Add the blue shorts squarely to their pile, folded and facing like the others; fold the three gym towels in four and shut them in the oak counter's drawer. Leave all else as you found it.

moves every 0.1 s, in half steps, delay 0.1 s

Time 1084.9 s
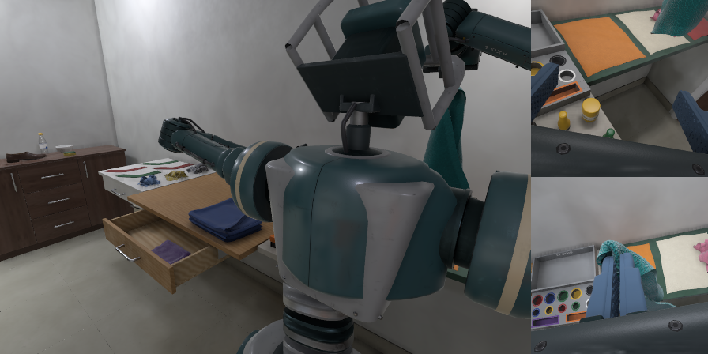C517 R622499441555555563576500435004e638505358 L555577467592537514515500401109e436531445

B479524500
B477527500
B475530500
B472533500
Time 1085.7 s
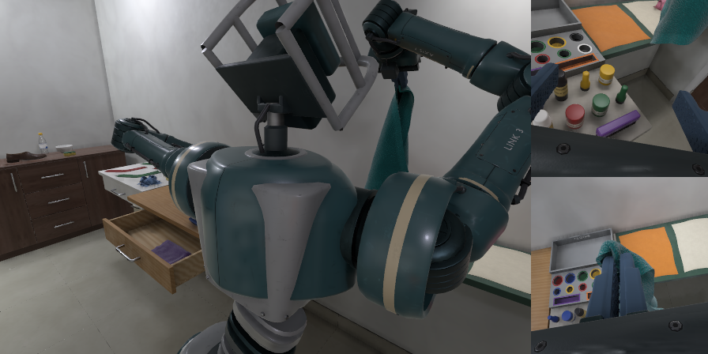C517 R588499441555555563576500435004e605505358 L521577467592537514515500401109e403531446

B467538500
B467538500
B468537500
B469536500
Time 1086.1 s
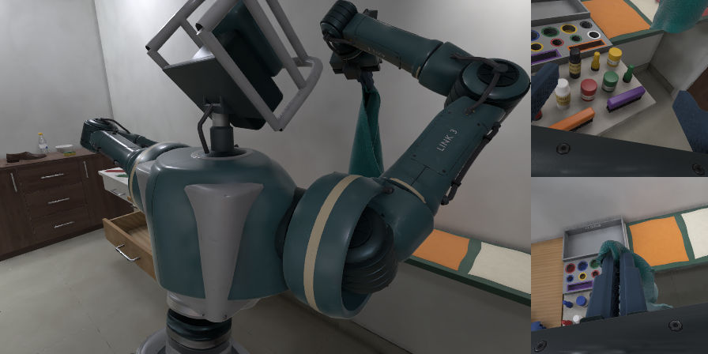C517 R569499442555555563576500435004e583505359 L502577467592537514515500401109e382531446

B470535500
B472533500
B474531500
B476528500
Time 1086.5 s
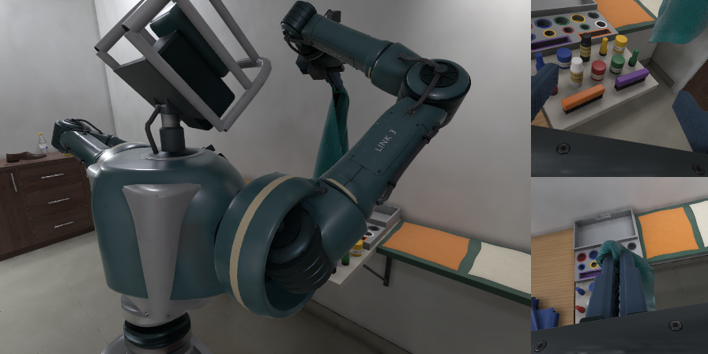C517 R546499442555555563576499435004e563505359 L479577468592537514515500401109e362531446

B479525500
B482521500
B485518500
B488514500
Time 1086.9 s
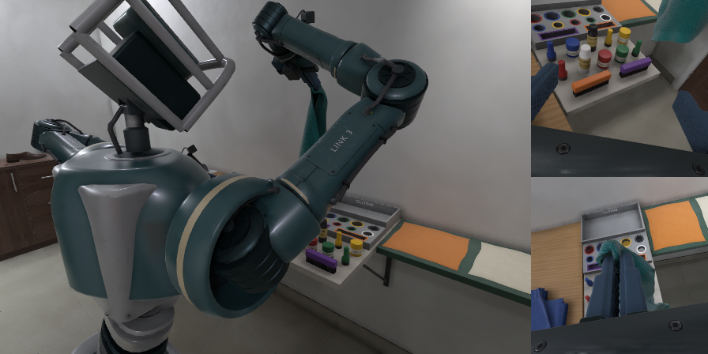C517 R533499442555555563576499435004e548505359 L466577468592537514515500401109e347531447

B491510500
B495506500
hold
B500502500
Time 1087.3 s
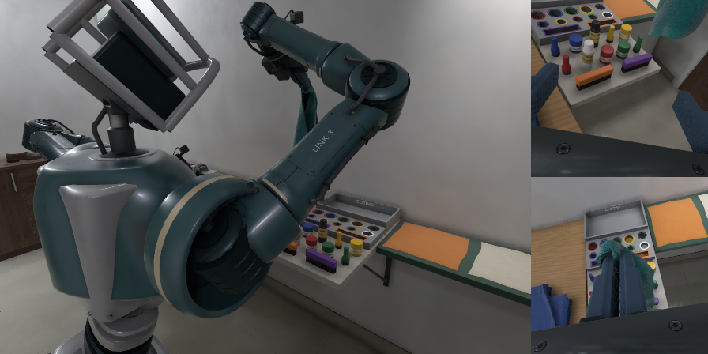C517 R528499442555555563576499435004e542505359 L461577468592537514515500401109e341531447

B499504500
B498508500
B498511500
B498514500
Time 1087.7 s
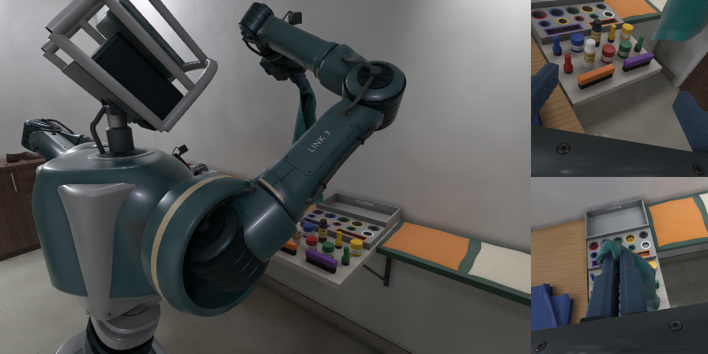C517 R526499443555555563576500435004e541505360 L459577469592537514515500401109e339531448

B498517500
B497520500
B496523500
B496525500
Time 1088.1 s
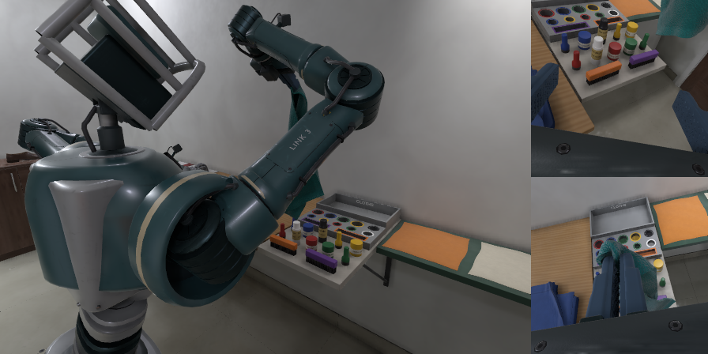C517 R520499448555555563576500435004e535505364 L452577473592537514515500401109e333531452

B496527500
B495529500
B495531500
B495533500
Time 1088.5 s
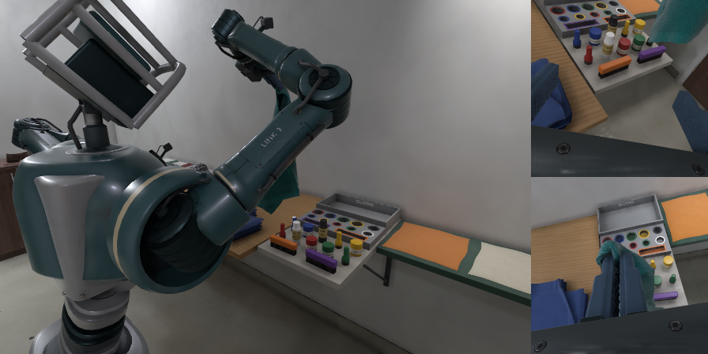C517 R509499454555555563576500435004e525505370 L442577480592537514515500401109e323531458

B495535500
B494536499
B494537499
B494538500
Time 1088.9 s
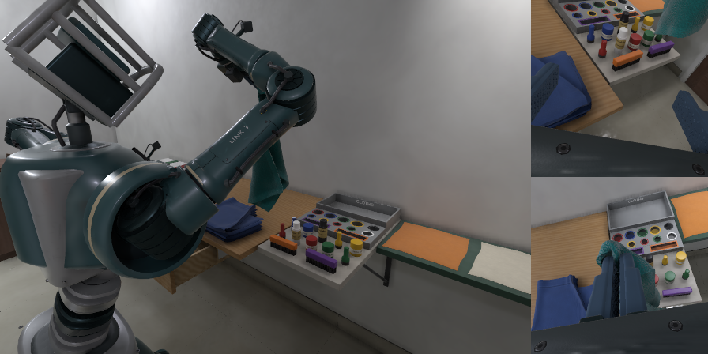C517 R496499462555555563576500434004e512505378 L429577488592537514515500401109e311531466

B494539500
B494540500
B494540500
B494540500
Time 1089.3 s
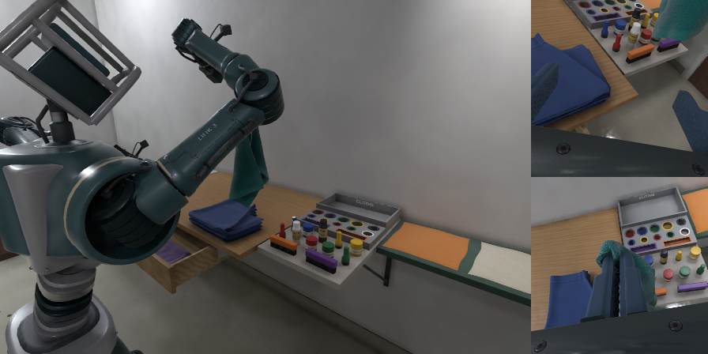C517 R482499472555555563576500434004e497505387 L414577497592537514515500401109e296531475

B494539499
B494539499
B494538500
B494537500
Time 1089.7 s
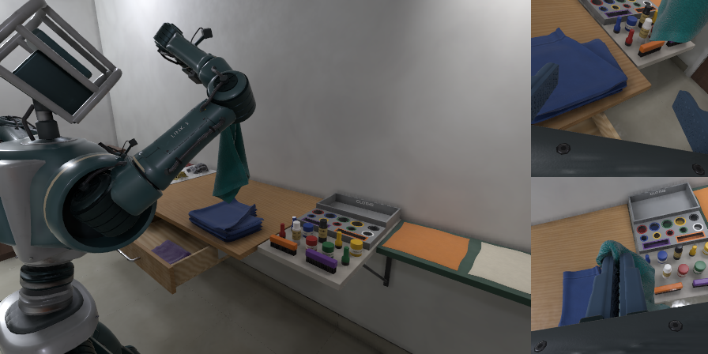C517 R467499481555555563575500434004e483505397 L400577507592537514515500401109e282531485

B494536500
B495535500
B495533500
B495531500
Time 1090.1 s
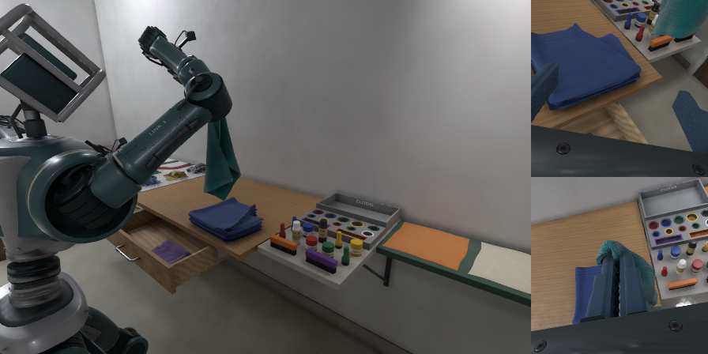C517 R454499489555555563575500434004e469505405 L387577515592537514515500401109e268531493

B495529500
B496527500
B496525500
B497522500
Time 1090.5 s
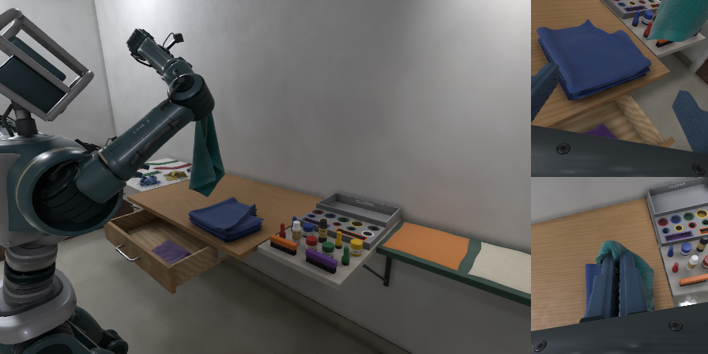C517 R444499495555555563575500434004e458505412 L377577521592537514515500401109e257531500

B497519499
B497516499
B498514500
B498511500
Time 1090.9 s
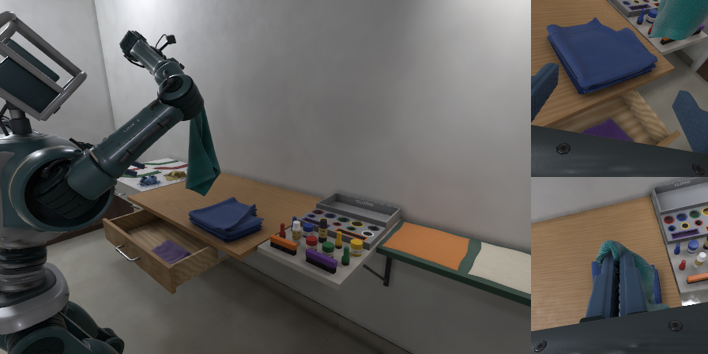C517 R437499500555555563575500434004e451505417 L370577526592537514515500401109e250531505

B499508500
B499505500
hold
B500502500
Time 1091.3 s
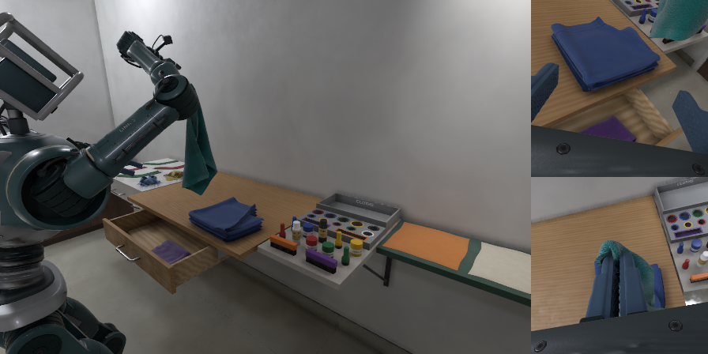C517 R434499502555555563575499434004e448505419 L367577528592537514515500401109e247531507

B501504500
B502508500
B502511500
B503514500
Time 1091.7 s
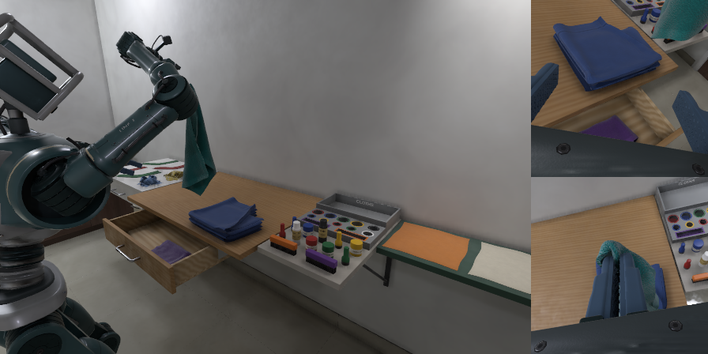C517 R433499504555555563575500434004e447505420 L366577530592537514515500401109e246531509

B504517500
B504520500
R500500502 B504523500
B505525500
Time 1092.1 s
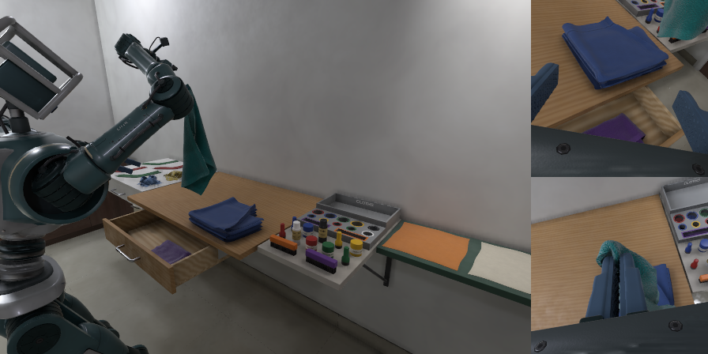C517 R429499509555555563575500434004e442505426 L362577535592537514515500401109e241531514

B506527500
B506530500
B506532500
B507533500
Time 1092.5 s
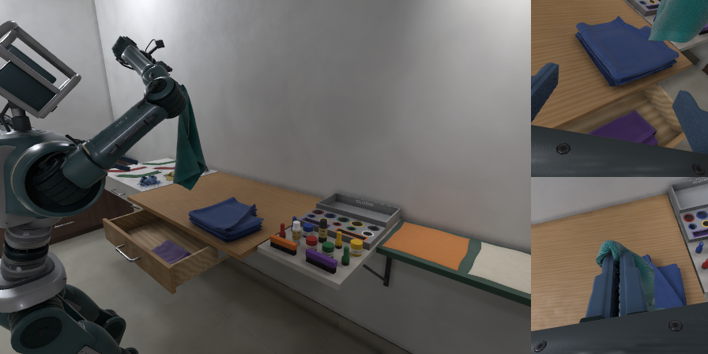C517 R421499520555555563575500434004e435505436 L353577546592537514515500401109e234531524

B507535500
B508537499
B508538499
B508538500
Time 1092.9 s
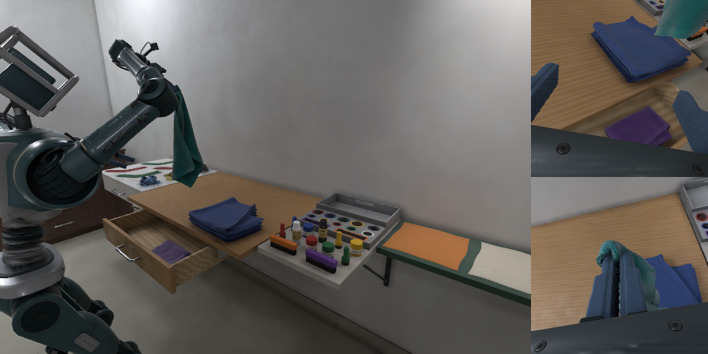C517 R411499532555555563575500434004e426505448 L344577559592537514515500401109e225531536

B508539500
B508539500
B508539500
B508540500
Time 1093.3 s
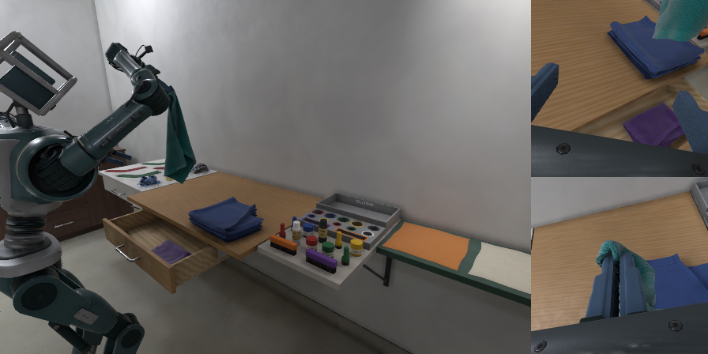C517 R401499546555555563575500434004e416505462 L334577573592537514515500401109e215531550

B508540500
B508538500
B507537500
B507536499
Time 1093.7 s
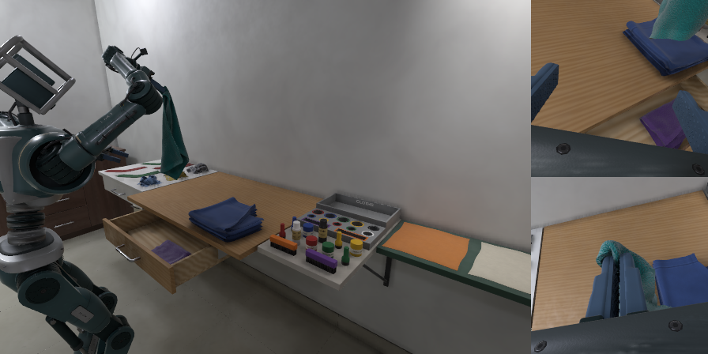C517 R390499560555555563575499434004e405505476 L323577586592537514515500401109e204531564

B507535499
B507533500
B506531500
B506529500
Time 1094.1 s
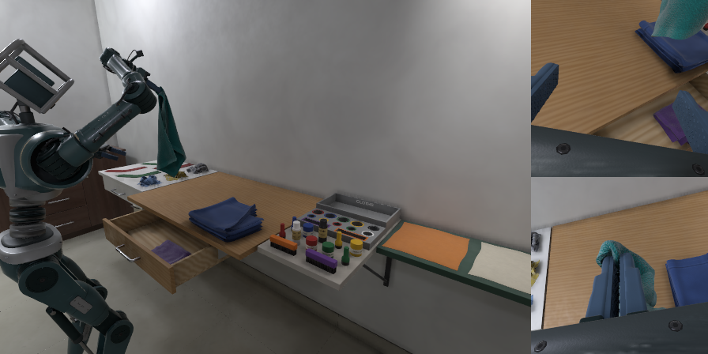C517 R381499572555555563575499434004e396505488 L314577599592537514515500401109e195531577

B506527500
B505524500
B504521500
B504519500
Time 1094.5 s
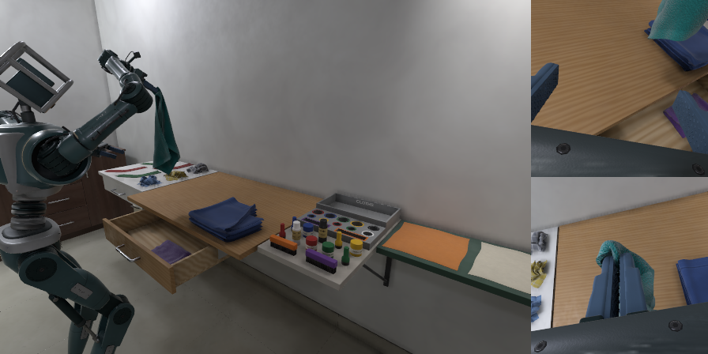C517 R374499582555555563575499434004e389505497 L307577608592537513515500401109e188531586

B503516500
B503513500
B502510500
B501507500
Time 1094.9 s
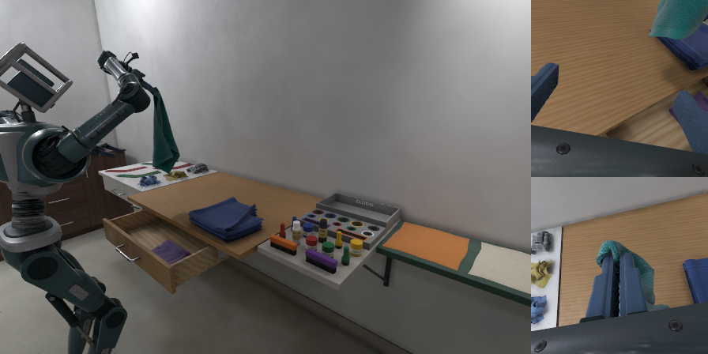C517 R370499587555555563575499434004e384505503 L303577613592537514515500401109e183531592

hold
hold
hold
hold
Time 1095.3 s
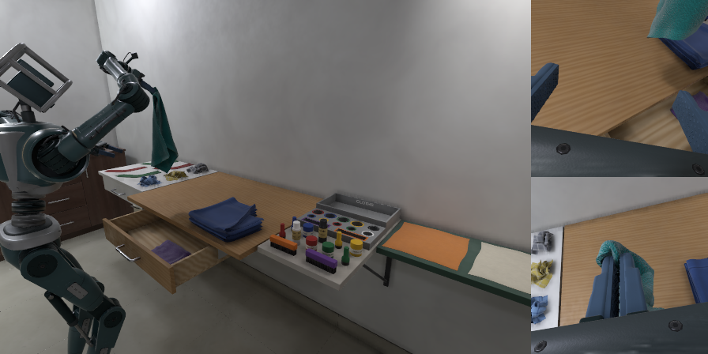C517 R369499588555555563575499434004e383505505 L302577614592537514515500401109e182531594

hold
hold
hold
hold
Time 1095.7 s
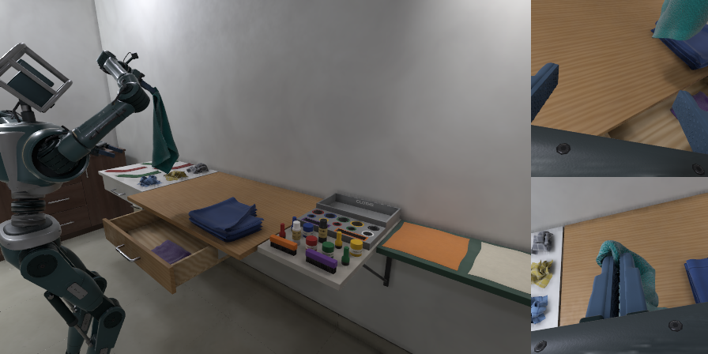C517 R370499588555555563575500434004e383505505 L303577614592537514515500401109e182531594

hold
hold
hold
hold
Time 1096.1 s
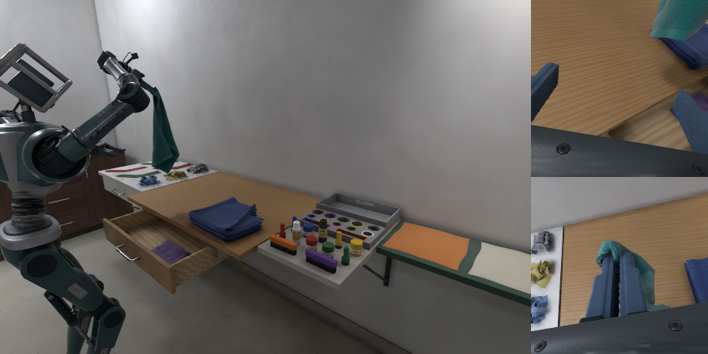C517 R370499588555555563575500434004e383505505 L303577614592537514515500401109e182531594

hold
hold
hold
hold
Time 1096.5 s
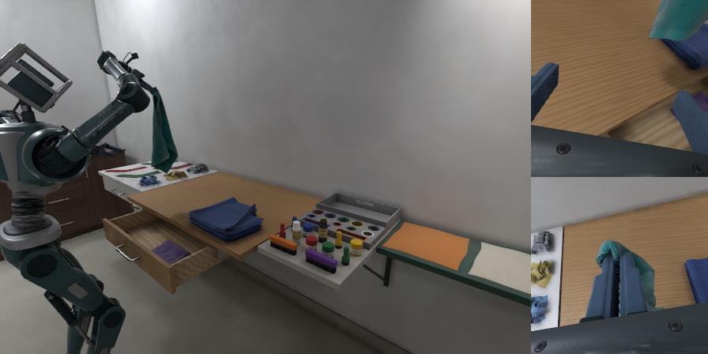C517 R370499588555555563575500434004e383505505 L303577614592537514515500401109e182531594

hold
hold
hold
hold
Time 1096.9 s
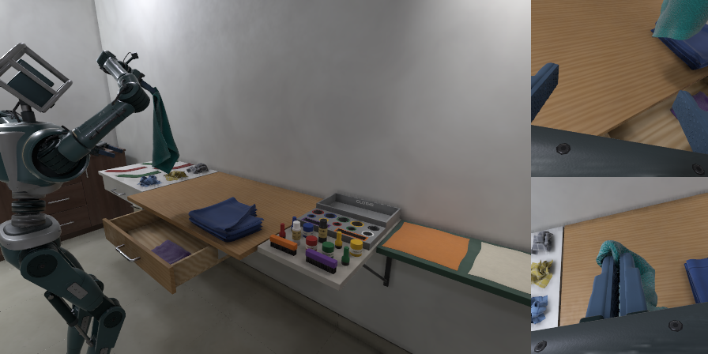C517 R370499588555555563575500434004e383505505 L303577614592537514515500401109e182531594

hold
hold
hold
hold
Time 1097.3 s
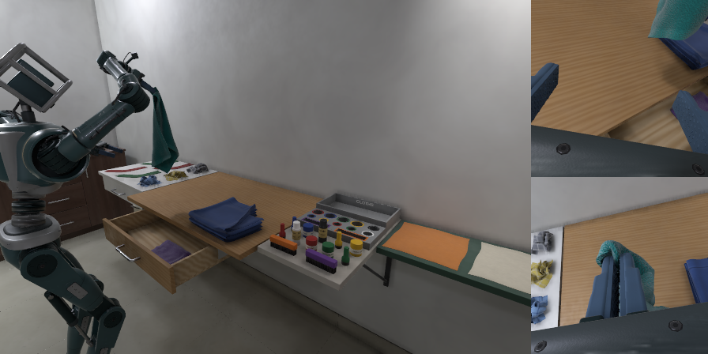C517 R370499588555555563575500434004e383505505 L303577614592537514515500401109e182531594

hold
hold
hold
hold
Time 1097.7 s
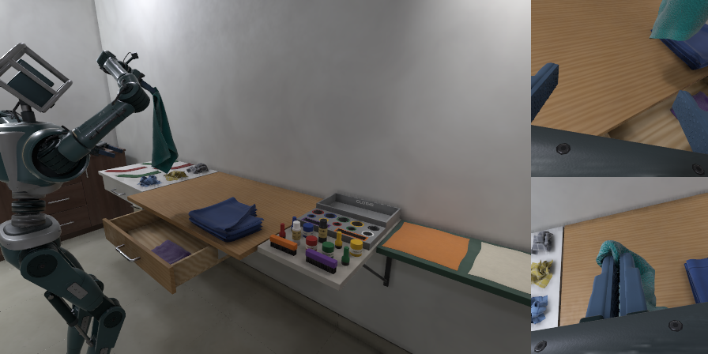C517 R370499588555555563575500434004e383505505 L303577614592537514515500401109e182531594

hold
hold
hold
hold
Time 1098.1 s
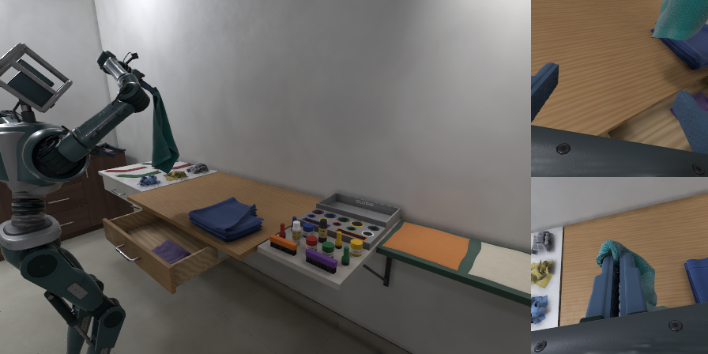C517 R370499588555555563575500434004e383505505 L303577614592537514515500401109e182531594

hold
hold
hold
hold
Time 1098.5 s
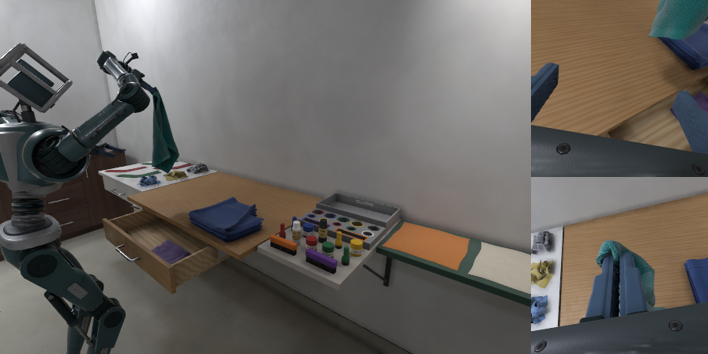C517 R370499588555555563575500434004e383505505 L303577614592537514515500401109e182531594

hold
hold
hold
hold
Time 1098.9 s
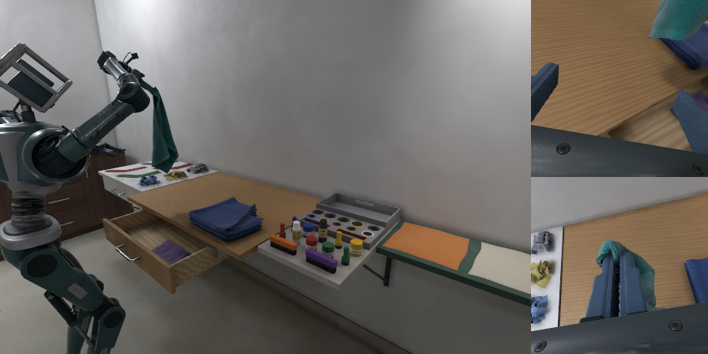C517 R370499588555555563575500434004e383505505 L303577614592537514515500401109e182531594

hold
hold
hold
hold
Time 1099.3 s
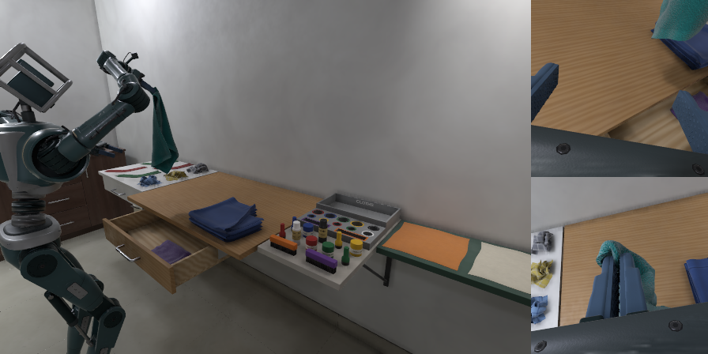C517 R370499588555555563575500434004e383505505 L303577614592537514515500401109e182531594

hold
R504510501497506506500e494492497
R510520501492512513500e490486499
R512522502489514517500e487488504
R510524503490512515500e487490504
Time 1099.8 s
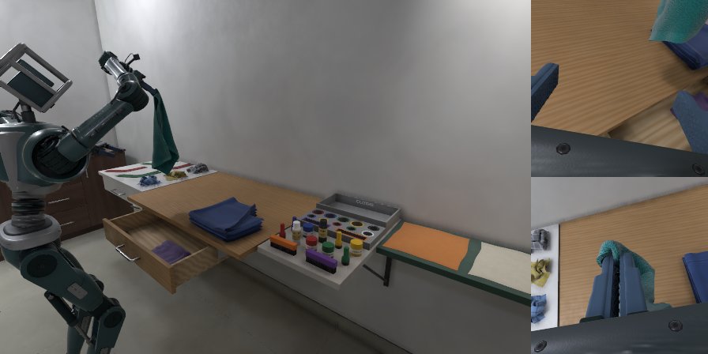C517 R371501588555559559572501431004e382504504 L303577614592537514515500401109e182531594

R510524503490512515500e488490502
R510522501490514515500e489492506
R510522499490514515500e489492506
R510524501490514515500e487490506
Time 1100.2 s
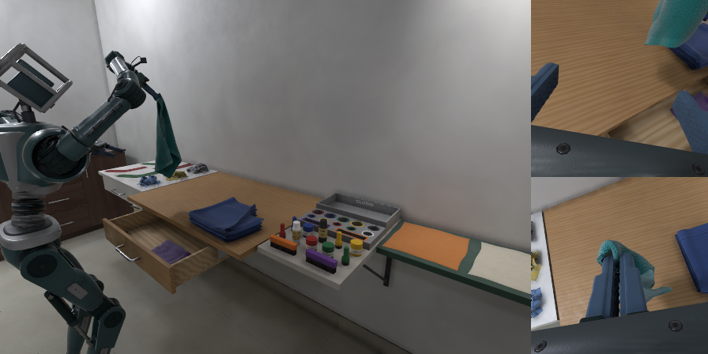C517 R373506588553570548565503424004e379502505 L303577614592537514515500401109e182531594

R510522501490514515500e489494508
R510522501490514515500e489494508
R510524501490514515500e487492508
R508522503490514515500e486496510
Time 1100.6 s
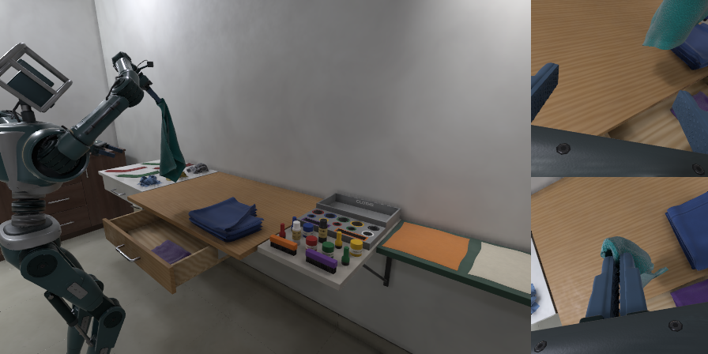C517 R375512589549579537557503418004e377500507 L303577614592537514515500401109e182531594

R508522501490514515500e488498512
R508522501490514515500e486498512
R510522501490514515500e488500512
R510522501490514515500e488500514
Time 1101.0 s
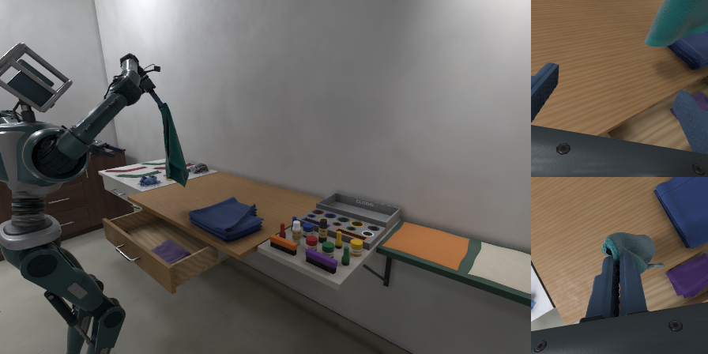C517 R377517589543586526548502412004e374499510 L303577614592537514515500401109e182531594

R508522503490512515500e486500514
R508520503492512513500e489504517
R504512501495508507500e494504511
hold
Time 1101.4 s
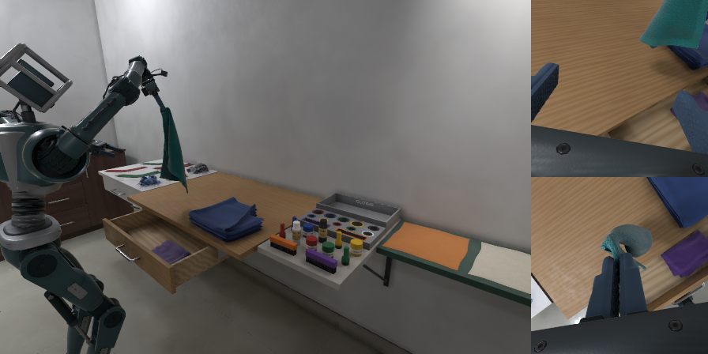C517 R378521589536592517541501409004e371500513 L303577614592537514515500401109e182531594

hold
hold
hold
hold
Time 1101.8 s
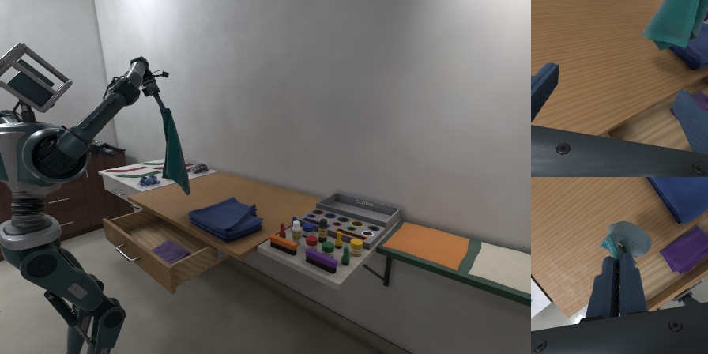C517 R379522589535593515539500408004e371500513 L303577614592537514515500401109e182531594

hold
hold
hold
hold
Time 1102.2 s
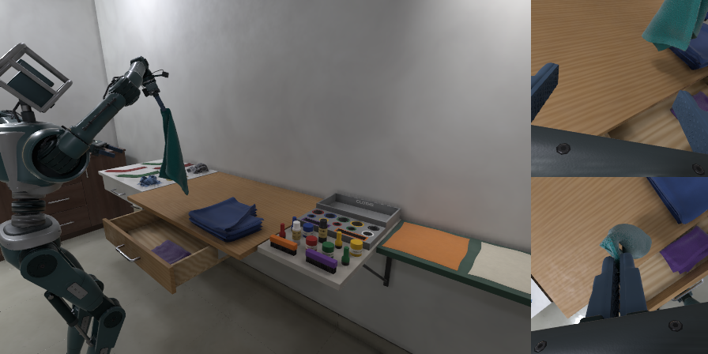C517 R379522589535593515539500408004e371500513 L303577614592537514515500401109e182531594

hold
hold
hold
hold
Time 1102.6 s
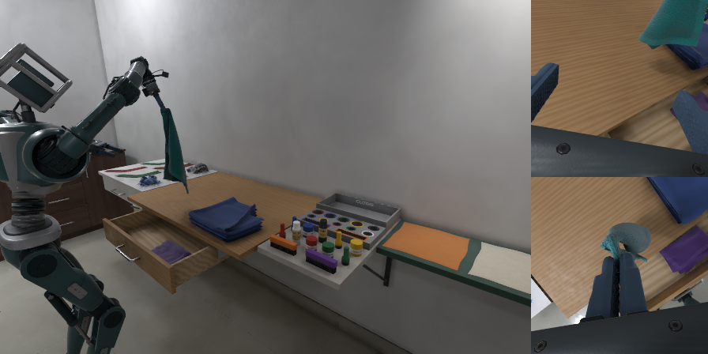C517 R379522589535593515539500408004e371500513 L303577614592537514515500401109e182531594

hold
hold
hold
hold
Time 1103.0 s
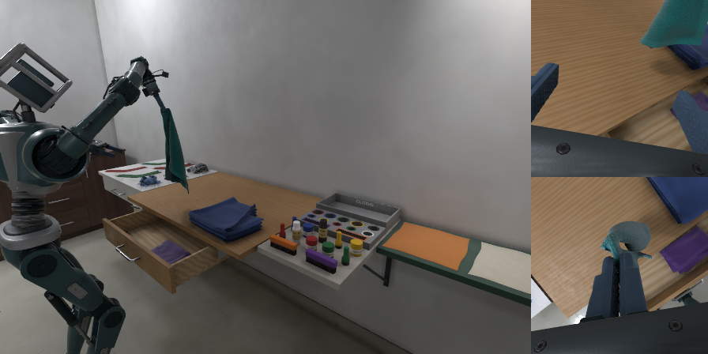C517 R379522589535593515539500408004e371500513 L303577614592537514515500401109e182531594

hold
hold
hold
hold
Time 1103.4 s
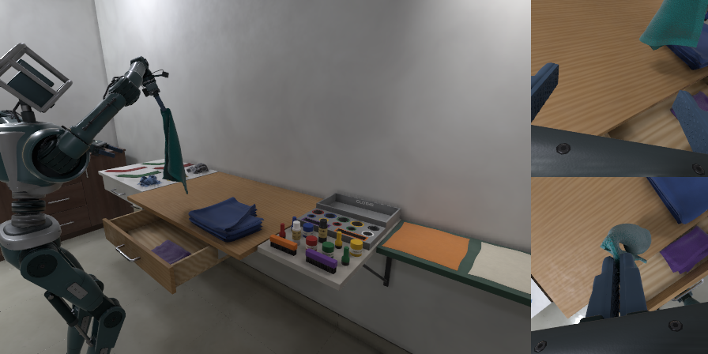C517 R379522589535593515539500408004e371500513 L303577614592537514515500401109e182531594

hold
hold
hold
hold
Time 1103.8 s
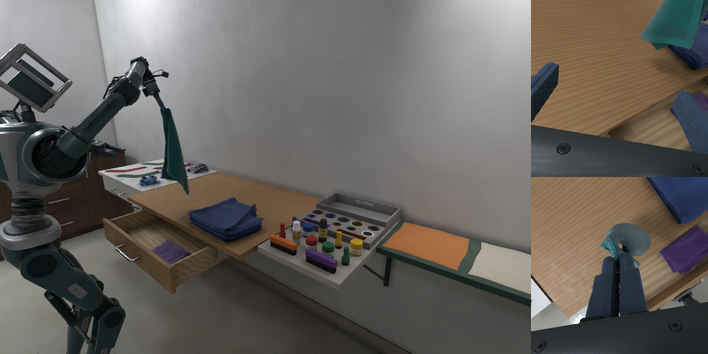C517 R379522589535593515539500408004e371500513 L303577614592537514515500401109e182531594

hold
hold
hold
hold
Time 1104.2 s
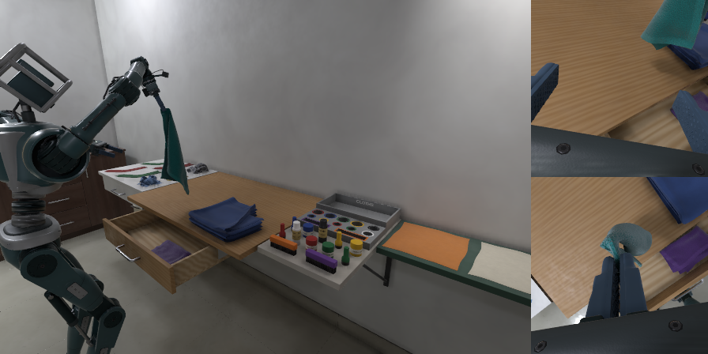C517 R379522589535593515539500408004e371500513 L303577614592537514515500401109e182531594

hold
hold
hold
hold
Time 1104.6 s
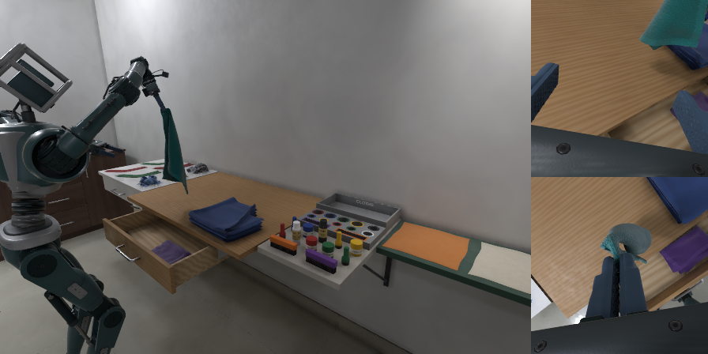C517 R379522589535593515539500408004e371500513 L303577614592537514515500401109e182531594

hold
hold
hold
hold
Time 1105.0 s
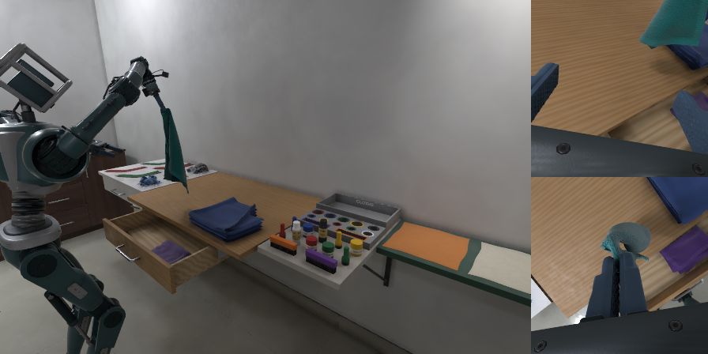C517 R379522589535593515539500408004e371500513 L303577614592537514515500401109e182531594

hold
hold
hold
hold
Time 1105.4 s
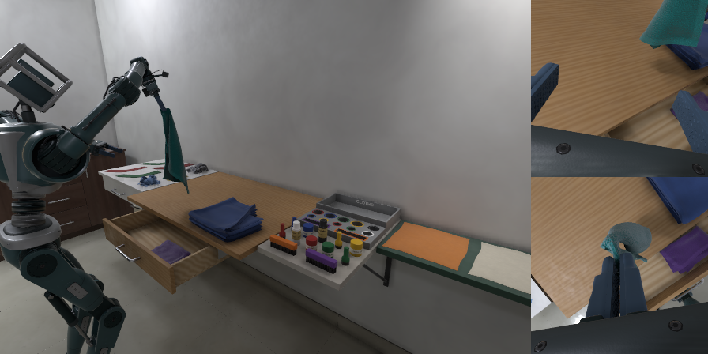C517 R379522589535593515539500408004e371500513 L303577614592537514515500401109e182531594

hold
hold
hold
hold
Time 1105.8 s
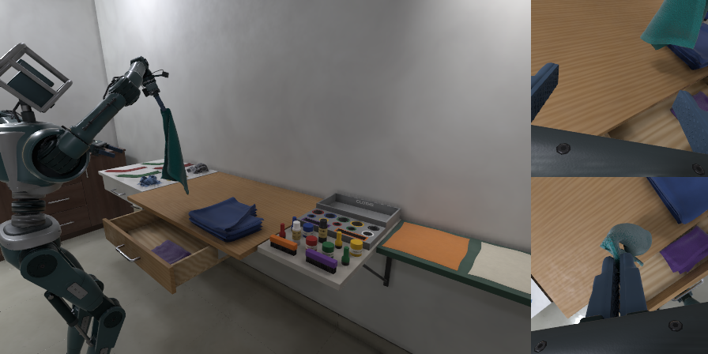C517 R379522589535593515539500408004e371500513 L303577614592537514515500401109e182531594

hold
hold
hold
R503500505502506500500 L526508502500498500496
R505500509504510501500 L552518502500496498492
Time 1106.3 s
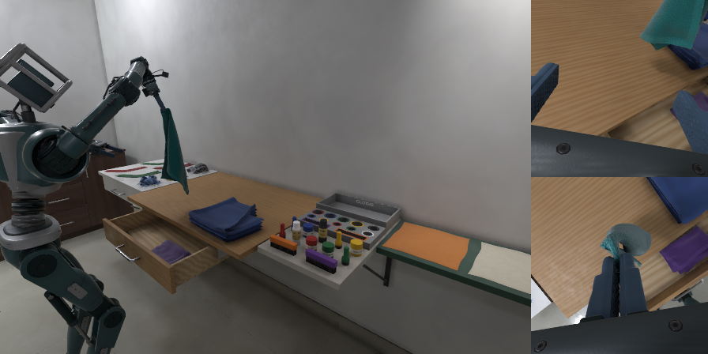C517 R379522589535593515538500408004e371500513 L303577614592537514515500401108e182531594

R506502515504510501500 L562524503500494498500
R506502513504510501500 L561520501500494500496
R504500511506512501500 L557518498500494500500
R504500511506512501500 L555518496502496498496
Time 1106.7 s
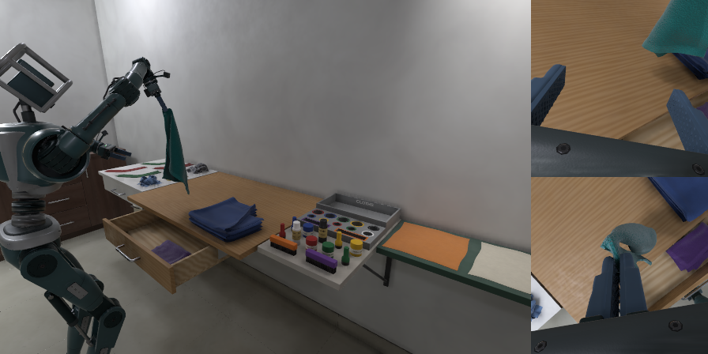C517 R380522592535592515531503405004e370501515 L316582614592536518519499402097e189554605

R504500511506510503500 L554518492502496498500
R506500511504510503500 L552518489500494498496
R506500511504512501500 L547516483500494498500
R504502511506512501500 L544516478500494498496
